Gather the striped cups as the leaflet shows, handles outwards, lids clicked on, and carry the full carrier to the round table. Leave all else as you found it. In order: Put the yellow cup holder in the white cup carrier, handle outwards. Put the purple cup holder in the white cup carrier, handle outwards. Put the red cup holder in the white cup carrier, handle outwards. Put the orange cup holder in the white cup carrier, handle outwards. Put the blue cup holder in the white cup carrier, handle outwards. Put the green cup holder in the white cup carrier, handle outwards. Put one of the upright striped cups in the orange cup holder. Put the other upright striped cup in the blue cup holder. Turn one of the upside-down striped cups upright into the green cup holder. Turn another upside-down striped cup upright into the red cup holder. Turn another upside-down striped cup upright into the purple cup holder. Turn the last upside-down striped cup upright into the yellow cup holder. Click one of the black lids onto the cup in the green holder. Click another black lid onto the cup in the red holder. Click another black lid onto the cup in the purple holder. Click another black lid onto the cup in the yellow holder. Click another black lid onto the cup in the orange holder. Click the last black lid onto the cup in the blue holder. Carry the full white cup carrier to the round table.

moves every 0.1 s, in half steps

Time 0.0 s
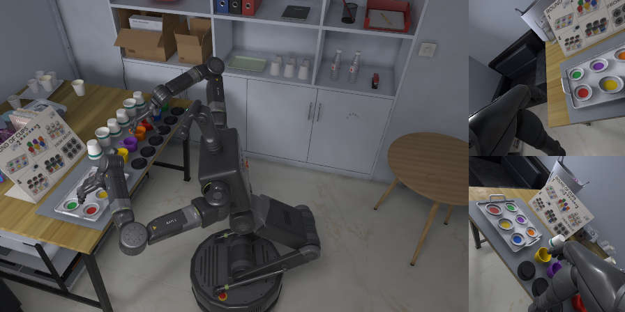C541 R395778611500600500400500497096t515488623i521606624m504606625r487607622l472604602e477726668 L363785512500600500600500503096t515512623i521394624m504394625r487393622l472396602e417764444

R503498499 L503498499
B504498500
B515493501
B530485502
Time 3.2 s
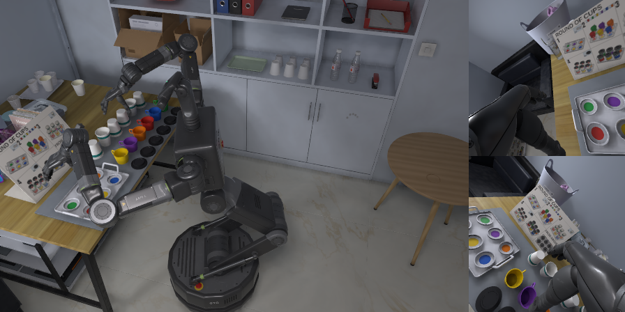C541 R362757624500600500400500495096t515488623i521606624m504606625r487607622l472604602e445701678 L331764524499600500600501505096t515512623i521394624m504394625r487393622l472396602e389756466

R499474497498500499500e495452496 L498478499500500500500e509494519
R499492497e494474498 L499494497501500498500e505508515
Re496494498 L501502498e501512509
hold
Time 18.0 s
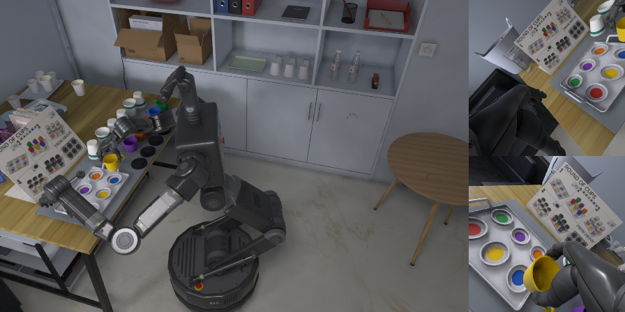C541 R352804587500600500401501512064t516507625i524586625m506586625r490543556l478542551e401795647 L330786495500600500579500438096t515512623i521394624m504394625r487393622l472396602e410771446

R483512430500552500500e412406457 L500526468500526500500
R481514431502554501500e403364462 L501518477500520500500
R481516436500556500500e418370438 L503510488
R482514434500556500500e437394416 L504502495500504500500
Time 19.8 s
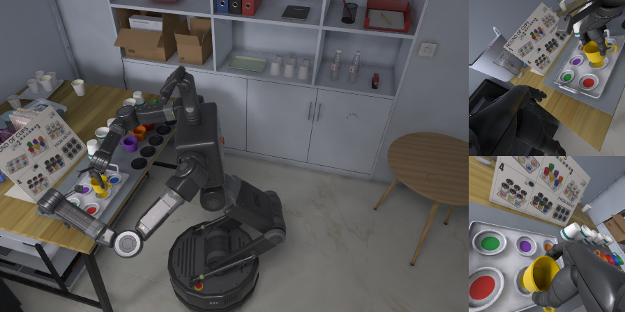C541 R344810559500600500437500578064t516507625i524586625m506586625r490543556l478542551e377760616 L331791490500600501568500427096t515512623i521394624m504394625r487393622l472396602e412772445

hold
R500514500e498494495
R497528501503500499500e498488490
R497536501e498486488
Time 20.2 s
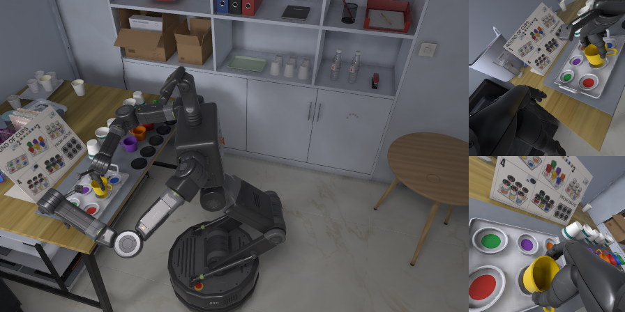C541 R344814559500600502437499578064t516507625i524586625m506586625r490543556l478542551e377759615 L331791490500600501568500427096t515512623i521394624m504394625r487393622l472396602e412772445

R497532501e499488491 L502496501
R501532503e500500494
R501528503500500500500e500508494
R504516502
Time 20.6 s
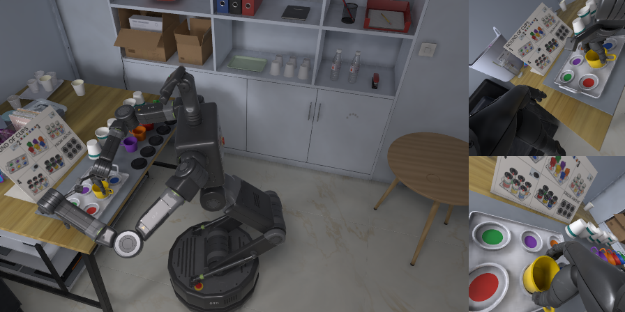C541 R343820559501600502437499578064t516507625i524586625m506586625r490543556l478542551e377759614 L331791490500600501568500427096t515512623i521394624m504394625r487393622l472396602e412772445

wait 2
R501498503
hold
Rt500505500i499497500m500498500
Rt500499500i500499500m500499500
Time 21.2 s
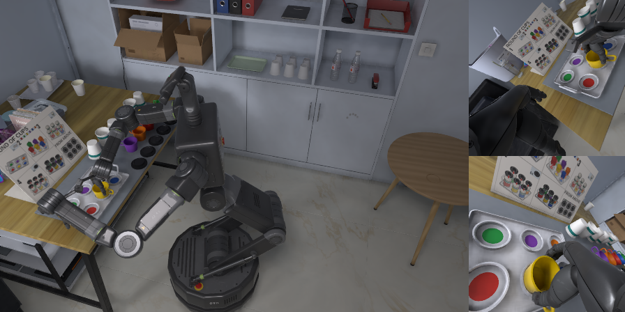C541 R344821559501600502437499578064t516507625i524586625m506586625r490543556l478542551e377759614 L331791490500600501568500427096t515512623i521394624m504394625r487393622l472396602e412772445

Ri500501500m500501500
Rt500499500i500502500m500502500
Rt500499500i500503500m500503500
Rt500498500i500503500m500503500
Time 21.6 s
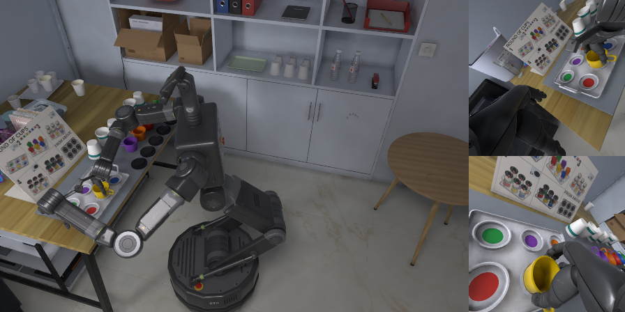C541 R344821559501600502437499578069t516504625i524588625m506589625r490543556l478542551e377759614 L331791490500600501568500427096t515512623i521394624m504394625r487393622l472396602e412772445

Rt500492500i500509500m500508500r500500503l501498502
Rt500491500i500510500m500509500r500499504l500499503
Rm500507500r500497504l501498505
Rr500498505l500499503
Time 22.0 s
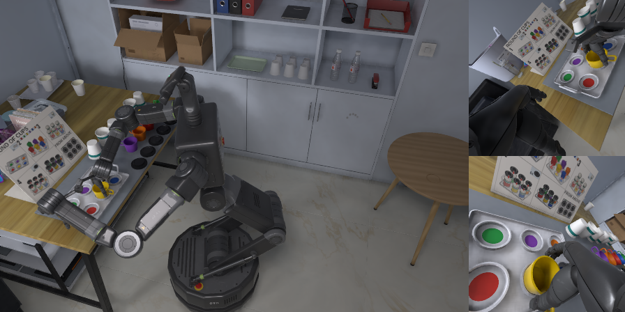C541 R344821559501600502437499578088t516495625i524599625m506598625r490541560l478540555e377759614 L331791490500600501568500427096t515512623i521394624m504394625r487393622l472396602e412772445

R502488501r500499505l500500503
R502472501r500501503l500500502e496468498
R504456512500494500500r500500502e494450515
R509444536500484500500t499500500r500500502l500500501e496446546
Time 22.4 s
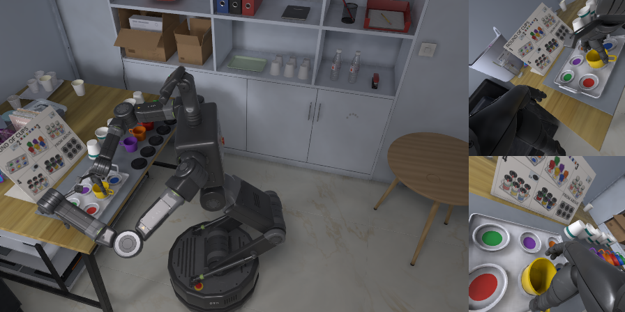C541 R344817559500600502436499577089t516495625i524599625m506599625r490540565l478540558e376754615 L330791490500600501568500427096t515512623i521394624m504394625r487393622l472396602e412772445

R514452566500470500500l500500501e505470588
R518468592500458500500
R521486611500448500500
R524496614498446499500l501499501
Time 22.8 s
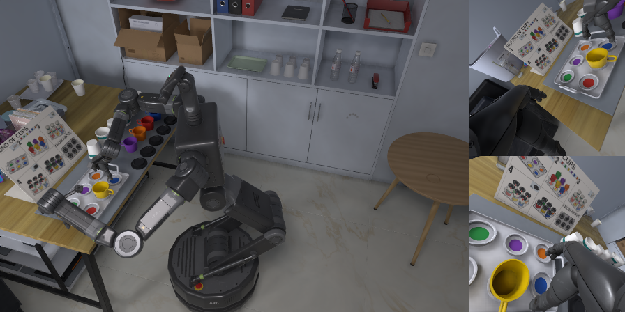C541 R347810576500600502418499557089t515495625i524599625m506599625r490540566l478540559e379748638 L331791490500600501568500427096t515512623i521394624m504394625r487393622l472396602e412772445

R524498616498446499500
R524500614498446499500e585480650
R525498612500446500500
R526498615500444500500
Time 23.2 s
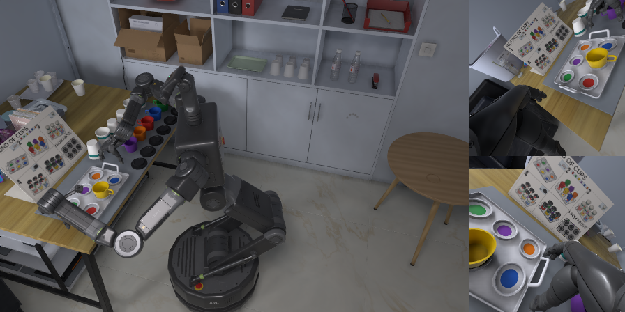C541 R351810599500600501402499521089t515495625i524599625m506599625r490540566l479539560e395745668 L331791490500600501568500427096t515512623i521394624m504394625r487393622l472396602e412772445

R524498614500446500500
R524498616498446499500
R524500614499446497500
R523500611499446497500
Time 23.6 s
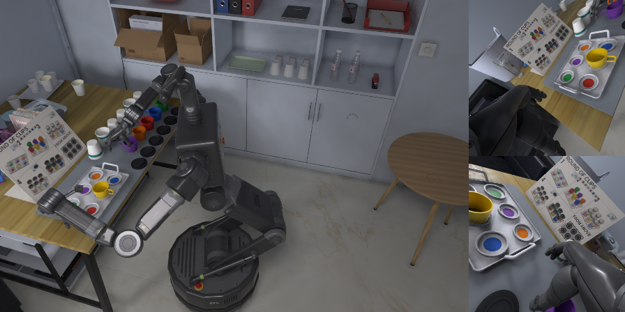C541 R356810622500600500401500483089t515495625i524599625m506599625r490540566l479539560e425745690 L331791490500600501568500427096t515512623i521394624m504394625r487393622l472396602e412772445

R520498603500450500500
R518498598499454502500
R515498580499460502500
R512498559500470500500
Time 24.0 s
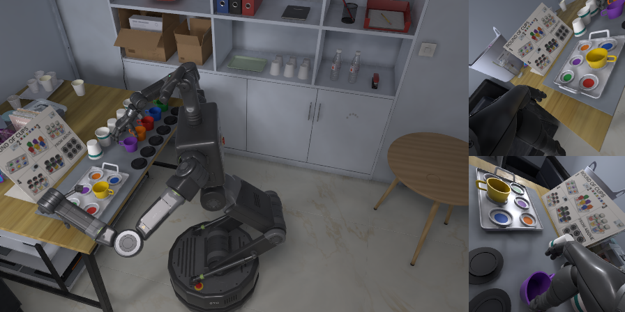C541 R360810641500600500412500453089t515495625i524599625m506599625r490540566l479539560e444747696 L331791490500600500568500427096t515512623i521394624m504394625r487393622l472396602e411772445

R508498534500480500500
R505498515
hold
hold
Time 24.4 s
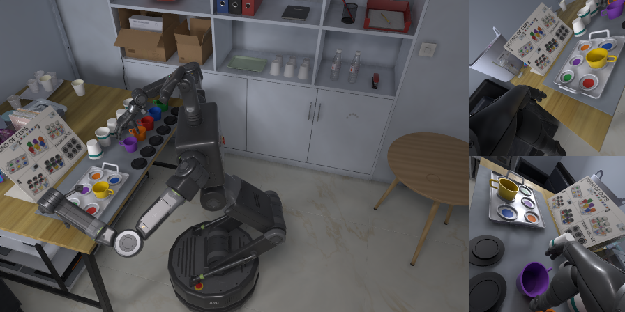C541 R360811646500600499416500446089t515495625i524599625m506599625r490540566l479539560e447747696 L331791490500600500568500427096t515512623i521394624m504394625r487393622l472396602e411772445

hold
hold
hold
R502498496
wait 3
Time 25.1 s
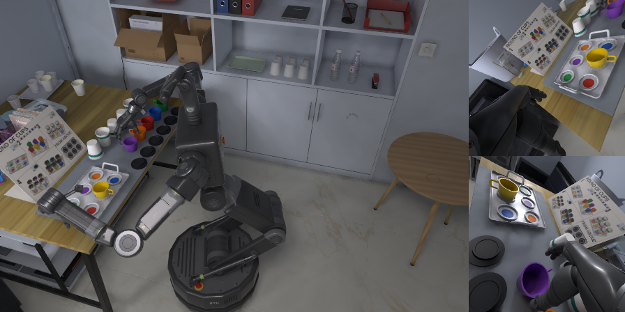C541 R360811645500600500416500446089t515495625i524599625m506599625r490540566l479539560e447747696 L331791490500600500568500427096t515512623i521394624m504394625r487393622l472396602e411772445

R503510499502494501500
R504526500502490501500
R504542502500488500500
R504550502500490500500
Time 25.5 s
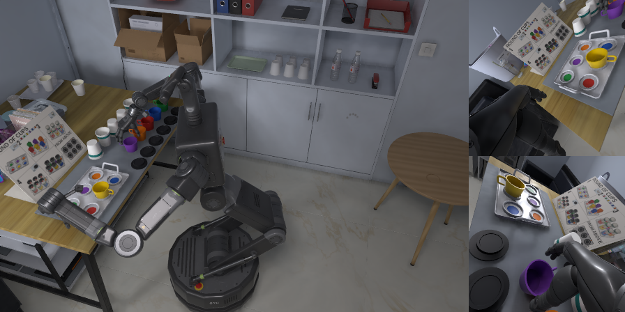C541 R361817646500600500420500440089t515495625i524599625m506599625r490540566l479539560e446747696 L331791490500600500568500427096t515512623i521394624m504394625r487393622l472396602e412772445

R502544501500494500500
R503532499
R501516498
hold
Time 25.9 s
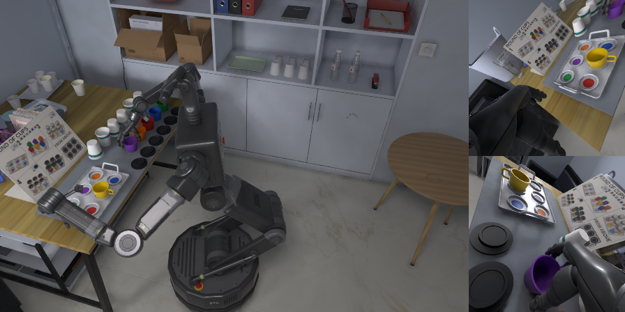C541 R361823646500600500421500439089t515495625i524599625m506599625r490540566l479539560e443748695 L330791490500600500568500427096t515512623i521394624m504394625r487393622l472396602e411772445

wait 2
Rt500505500i500495500m500495500
Rt500511500i500489500m500489500
Rt500511500i500489500m500488500
Rt500503500i499499500m500498500
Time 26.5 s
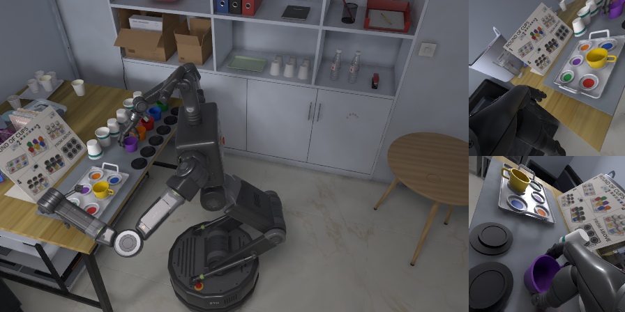C541 R361823646500600500421500439070t515504625i524589626m506589625r490540566l479539560e443748695 L331791490500600500568500427096t515512623i521394624m504394625r487393622l472396602e411772445

Rt501516500i499493500m500492499r500500498l500501498
Rt502532496i499485499m500485497r500500497l500500497
Rt503541492i499479499m500479496r500500497l501500497
Rt502537493i499481499r500500497l501501498
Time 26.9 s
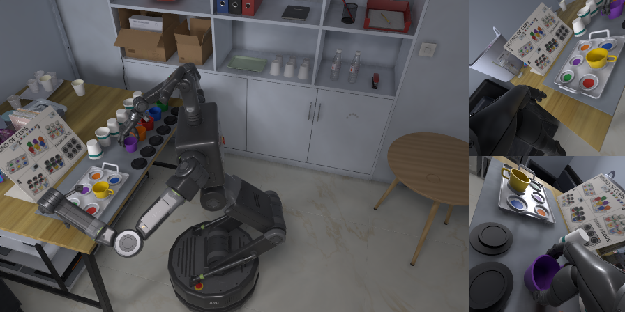C541 R361823646500600500421500439062t516510625i524587625m507587625r490540564l479539557e443748695 L331791490500600500568500427096t515512623i521394624m504394625r487393622l472396602e411772445

R503488499t501532494m499482497r500500497l501501498
R503474499t500523497i499487499m499487498r500500497l500500498
R501450498t500515498i499492499m500491499r500500497l500500498
R499428497t500510499i500494499m500493499r500500497l500500498
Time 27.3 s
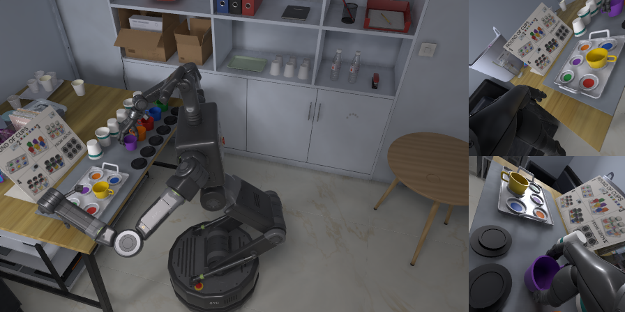C541 R361818646500600500421500439061t515509625i523585626m506586625r490540560l479540554e445748696 L330791490500600500568500427096t515512623i521394624m504394625r487393622l472396602e411772445

R491422481t501508500i500497500m500495500l500501498
R477428451500502500500t501506500i500498500m500496500r500501498l500501498e465486496
R461448421500506500500t500505500i500499500m500497500e428480485
R452472407500508500500t500504500m500497500r499502500l500500501e411474479
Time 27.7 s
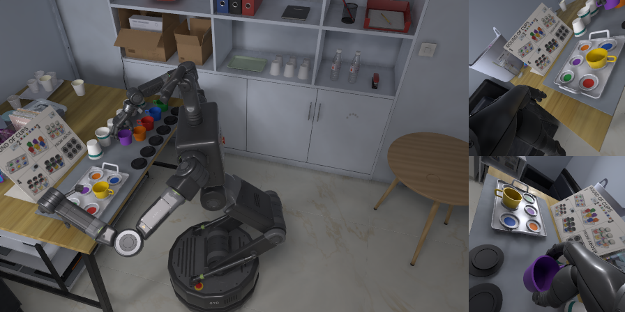C541 R357806640500600500420500440064t515507625i524586625m506586625r490540558l479541552e439745695 L331790490500600500568500427096t515512623i521394624m504394625r487393622l472396602e412772445

R450494401500508500500t500505500e401482468
R448500401500508500500t500508500i500497500m500496499e398484460
R449502399500508500500t500510500i500496500m500495499r500501499l500500499
R450500401501508503500t500511499m500494499l500501499
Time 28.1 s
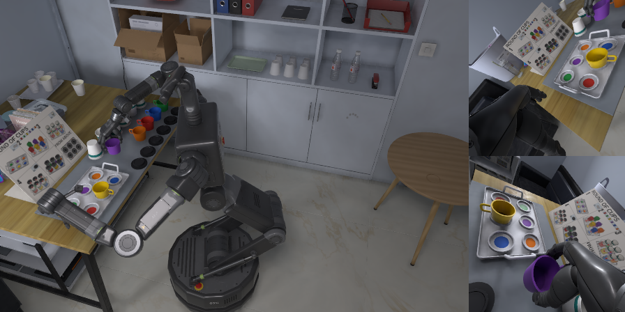C541 R345805617501600500416501445065t515507624i524586625m507587625r490542558l478541553e418741687 L330791490500600500568500427096t515512623i521394624m504394625r487393622l472396602e412772445

R450500401499508502500t500511500r500501498l500501499
R450500401500508500500t500510500l500501499
R450502401500508500500t500508500m500495500e413494423
R448506401499508502500t500506500i499497500m500496500l501500500e417496414
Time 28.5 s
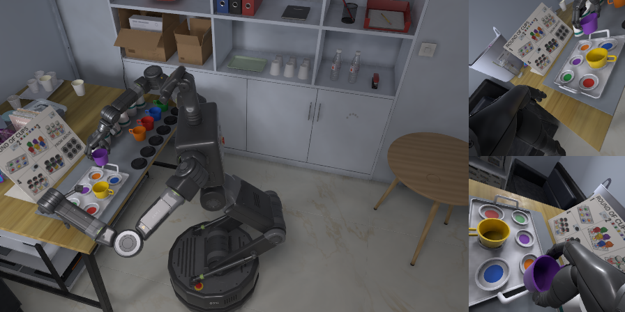C541 R335805597501600500413501450064t515507624i524586625m507587625r490543556l478542551e400740673 L330791490500600500568500427096t515512623i521394624m504394625r487393622l472396602e412772445

R449510403499510502500r500500501l501499501
R450512401499508502500r500499501
R453514409501508503500t500507500r500499501
R458516418499506502500
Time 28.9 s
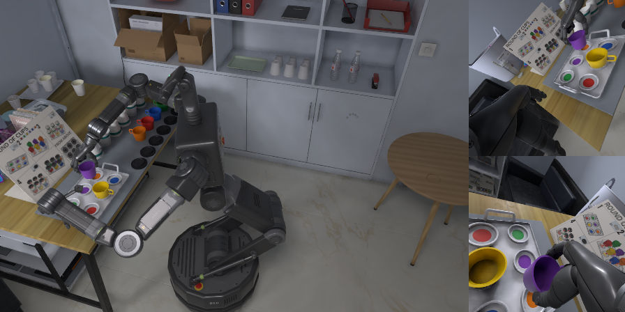C541 R324808577501600501411501455065t515507624i523586625m507587625r490542557l478541552e386742654 L330791490500600500568500427096t515512623i521394624m504394625r487393622l472396602e412772445

R468510437499506502500t500508500i500497500e467508432
R477508456
R487502475r500501500
R495500491499502502500
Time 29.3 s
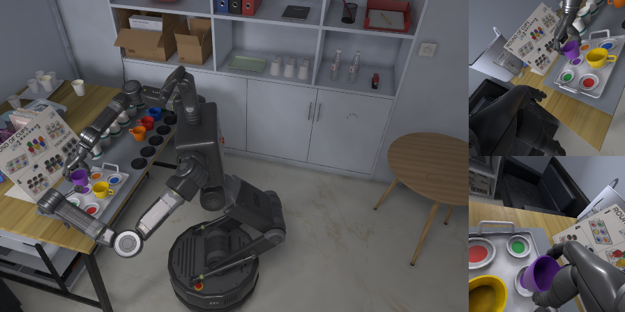C541 R319810567501600500409501458065t515507624i524586625m507587625r490542558l478541552e381743644 L330791490500600501568500427096t515512623i521394624m504394625r487393622l472396602e412772445

R500498500
hold
hold
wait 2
R503498503
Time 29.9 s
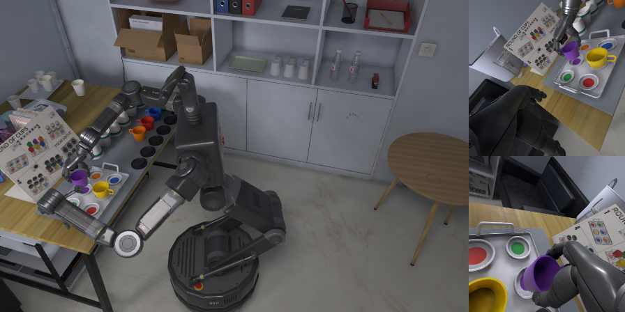C541 R319811567500600500409500458065t515507624i524586625m507587625r490543558l478541552e381744643 L331791490500600501568500427096t515512623i521394624m504394625r487393622l472396602e412772445

hold
hold
R501496503
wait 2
R504514500504500502500
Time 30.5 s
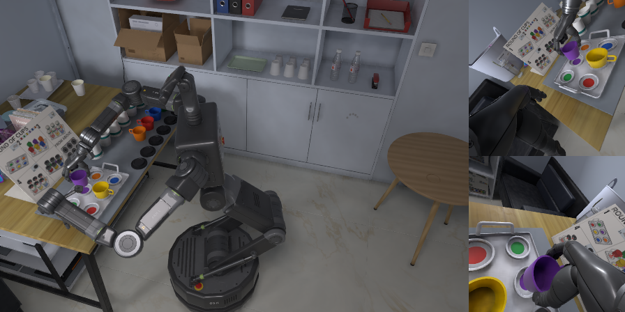C541 R318811567500600500409500458065t515507624i524586625m507587625r490543558l478541552e381744644 L330791490500600501568500427096t515512623i521394624m504394625r487393622l472396602e412772445

R504532500507500503500
R505542498
R503538499503500503500
R502534501
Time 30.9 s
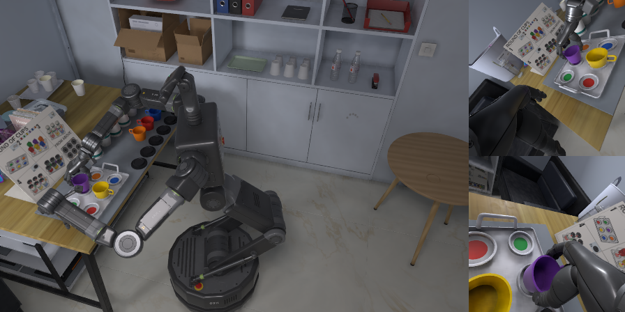C541 R319817567499600504409500458065t515507624i524586625m507587625r490543558l478541552e380747642 L330791490500600501568500427096t515512623i521394624m504394625r487393622l472396602e412772445

R504528502
R503516503
R504506502
hold
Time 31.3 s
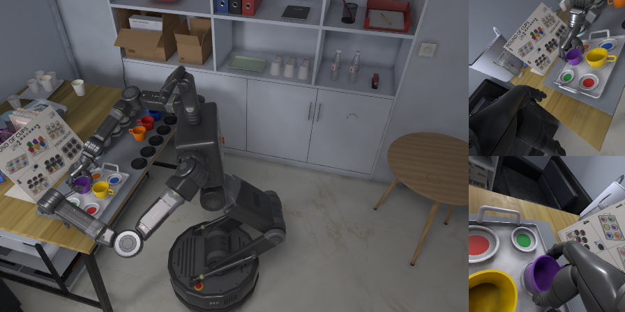C541 R319822567498600504409500458065t515507624i524586625m507587625r490543558l478541552e380750641 L330791490500600501568500427096t515512623i521394624m504394625r487393622l472396602e412772445

hold
Rt500504500i500498500m500498500
Rt500499500i500499500m500499500
Ri500501500m500501500
Rt500499500i500502500m500502500
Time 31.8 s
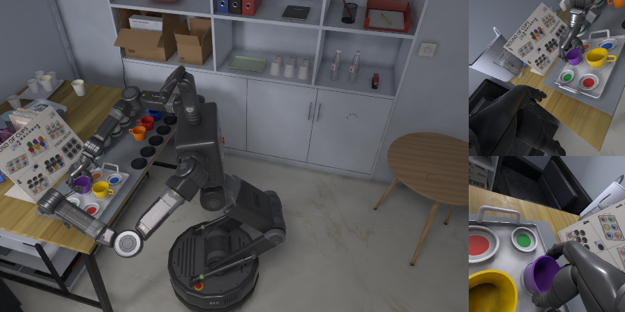C541 R319822567498600504409500458067t515505624i524587625m507587625r490543558l478541552e380750641 L331791490500600501568500427096t515512623i521394624m504394625r487393622l472396602e412772445

Rt500499500i500503500m500503500
Rt500497500i500503500m500503500
Rt500492500i500508500m500508500r500500502l500499502
Rt500491500i500510500m500509500r500501503l501498503
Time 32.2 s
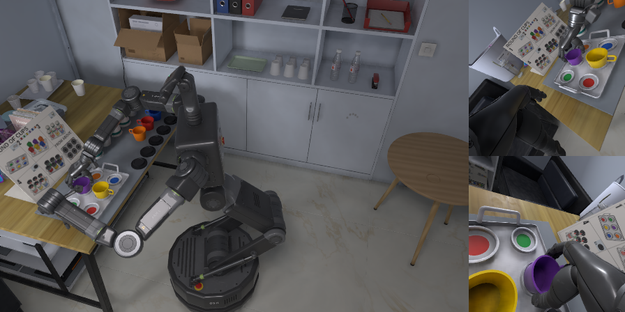C541 R319822567498600504409500458073t515503624i524590625m507591626r490543558l478541552e380750641 L331791490500600501568500427096t515512623i521394624m504394625r487393622l472396602e412772445

Ri500507500r500498505l501497503
Rr500499504l500499504
hold
Rr500500502l500501503
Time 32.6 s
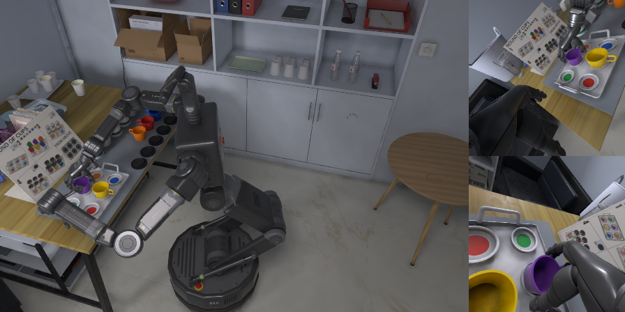C541 R319822567498600504409500458089t515495624i524599625m507599626r490542563l479538557e380750641 L331791490500600501568500427096t515512623i521394624m504394625r487393622l472396602e412772445

R501488503e497488497
R501472503
R506454511500504500500r500499501
R517442533500510500500
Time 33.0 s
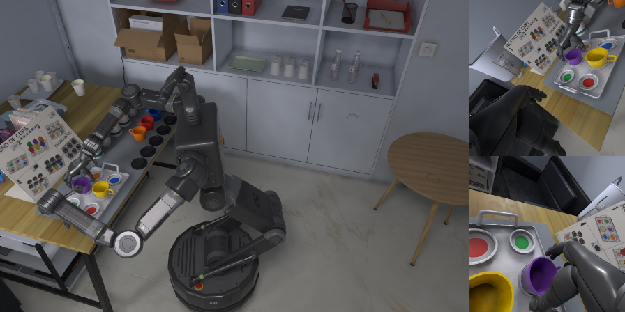C541 R319818567498600504409500459089t515495624i524599625m507599626r490541565l479539559e380746642 L330791490500600501568500427096t515512623i521394624m504394625r487393622l472396602e412772445

R529448562500518500500r500499501
R539468588500528500500e535478573
R545486605498534499500e541486578
R548496609498534499500e549492581
